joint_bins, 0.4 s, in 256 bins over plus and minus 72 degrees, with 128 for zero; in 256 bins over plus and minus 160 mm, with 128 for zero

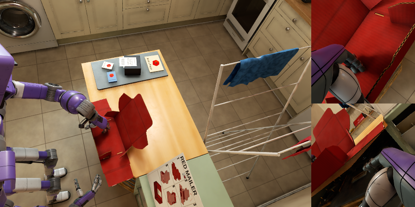R joints 4 7 26 91 105 -70 -23, 337 -197 760, 15 97 -18, 99 -14 3, 96, tips 15 -12 123, 21 102 125, 4 107 125, -13 107 122. L joints 63 19 -46 108 34 -103 33, 442 40 833, -35 13 -93, -87 32 37, 84, tips 17 7 124, 21 -88 126, 4 -95 124, -12 -93 122. Torso joints 416. Base. Camera 486 -489 1986, 26 45 -86, 94 -33 11

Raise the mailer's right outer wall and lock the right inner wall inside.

139 139 113 119 134 142 129 237 128 131 128 128 124 129 128 122 128 128 123 128 128 128 128 128 128 128 128 232 129 131 127 128 126 128 128 127 128 128 128 128 128 128 128 128
